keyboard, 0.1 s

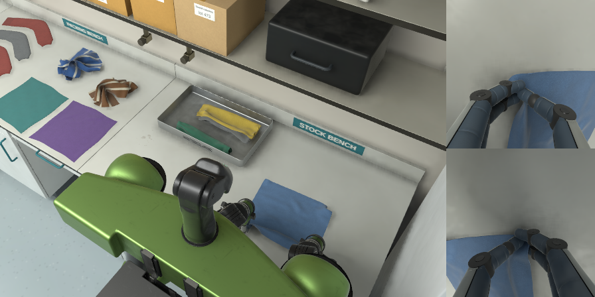R 288 1413 672, 11 98 18, -57 21 -80, 0, tips 0 -4 144, 12 0 145, -12 4 147. L 70 1414 810, 11 98 17, 48 -20 85, 0, tips 0 4 142, 12 -2 143, -12 -7 145. Base. Camera 1437, -1 77 64, 100 1 0

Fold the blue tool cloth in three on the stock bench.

R> a1 thumb 0 -9 5 index 0 8 4 middle 0 8 4 L> a1 thumb 0 8 4 index 0 -7 3 middle 0 -7 3
